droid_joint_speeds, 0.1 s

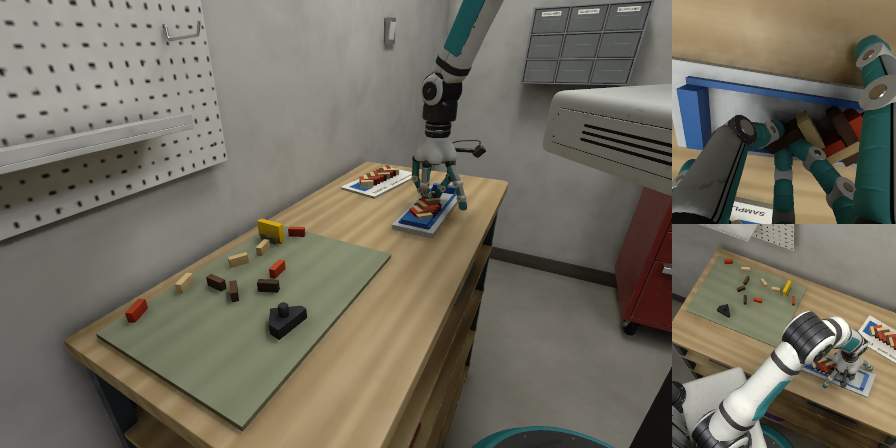R joints -21 49 105 0 26 -71, 531 185 858, 0 0 -100, -5 100 0, 10, tips 0 -14 147, 93 -30 143, 7 10 147, -8 10 147, -93 -30 143. Torso joints 785. Base. Camera -266 585 1207, 88 -16 -45, -20 -98 -3

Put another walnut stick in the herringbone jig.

[-0.03, -0.05, 0.11, 0.00, -0.06, 0.03, 1.00, 0.000, 0.000, 0.000, 0.000, 0.000, 0.000, 0.000, 0.000, 0.000, 0.000, 0.000, 0.000, 0.000, 0.000, 0.000, 0.000, 0.000, 0.000, 0.00]
